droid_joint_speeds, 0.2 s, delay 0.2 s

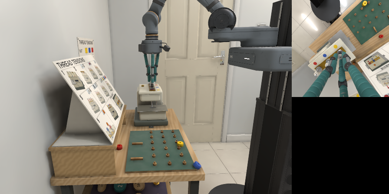R joints 8 15 32 121 -7 31 -34, 510 -143 239, 1 0 -100, -5 100 0, 17. Torso joints 862. Base. Camera 561 832 413, -2 -96 -26, -100 2 -2

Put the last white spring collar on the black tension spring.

[0.00, 0.00, 0.02, 0.01, 0.01, -0.04, 0.00, 0.92, 0.000, 0.000, 0.000, 0.00]
